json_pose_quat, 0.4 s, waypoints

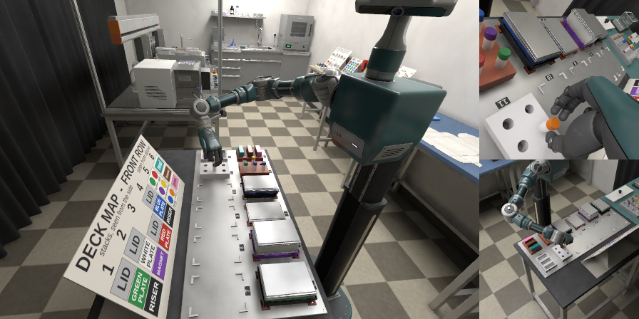R 440 -303 77, 0 0 -100, -25 97 0, 23, tips 15 28 124, 23 66 125, 6 65 125, -10 40 66, -21 39 60. Base. Camera 595 481 613, -27 -79 -55, -96 29 5
{"arm": {"position": [0.440, -0.303, 0.077], "rotation": [0.000, -0.126, 0.992, 0.002], "gripper": 0.023, "thumb": [0.015, 0.028, 0.124], "index": [0.023, 0.066, 0.125], "middle": [0.006, 0.065, 0.125], "ring": [-0.010, 0.040, 0.066], "little": [-0.021, 0.039, 0.060]}, "base": [0.000, 0.000, 0.000]}

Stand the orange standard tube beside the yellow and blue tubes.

{"arm": {"position": [0.440, -0.303, 0.071], "rotation": [-0.003, -0.126, 0.992, -0.001], "gripper": 0.013, "thumb": [0.015, 0.033, 0.124], "index": [0.024, 0.060, 0.125], "middle": [0.006, 0.060, 0.125], "little": [-0.021, 0.039, 0.059]}, "base": [0.000, -0.001, 0.000]}
